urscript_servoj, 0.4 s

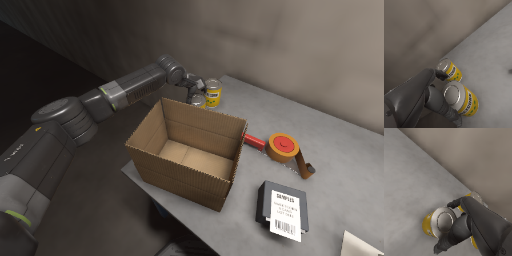R joints 79 107 -97 60 117 -47 -24, 199 -807 120, -12 7 -99, 84 -52 -14, 96, tips 15 -12 123, 23 101 126, 6 106 125, -10 40 66, -21 39 60. L joints 77 19 -75 64 62 -50 15, 661 40 122, 7 -5 -100, -85 52 -9, 96, tips 15 12 123, 23 -106 124, 6 -106 125, -10 -40 66, -21 -39 60. Torso joints 274. Base. Head 5 47. Camera 98 3 599, 64 6 -77, 9 -100 -1
servoj([1.3720, 1.8681, -1.7002, 1.0433, 2.0365, -0.8144, -0.4200]) # right
rq_move(0) # right
set_thumb([0.015, -0.012, 0.123]) # right
set_index([0.023, 0.101, 0.126]) # right
set_middle([0.006, 0.106, 0.125]) # right
set_ring([-0.010, 0.040, 0.066]) # right
set_little([-0.021, 0.039, 0.060]) # right
servoj([1.3379, 0.3312, -1.3140, 1.1167, 1.0891, -0.8725, 0.2537]) # left
rq_move(0) # left
set_thumb([0.015, 0.012, 0.123]) # left
set_index([0.023, -0.106, 0.124]) # left
set_middle([0.006, -0.106, 0.125]) # left
set_ring([-0.010, -0.040, 0.066]) # left
set_little([-0.021, -0.039, 0.060]) # left
set_torso([0.274])
set_base([0.000, 0.000, 0.0000])
set_head([0.0889, 0.8197])

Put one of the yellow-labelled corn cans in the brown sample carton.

servoj([1.3885, 1.8505, -1.7684, 1.0285, 2.0798, -0.7697, -0.4456]) # right
set_index([0.023, 0.106, 0.124]) # right
set_middle([0.006, 0.107, 0.126]) # right
set_little([-0.021, 0.039, 0.059]) # right
servoj([1.3121, 0.3255, -1.3169, 1.1032, 1.0730, -0.8456, 0.2509]) # left
set_little([-0.020, -0.038, 0.060]) # left
set_base([0.000, 0.000, -0.0001])
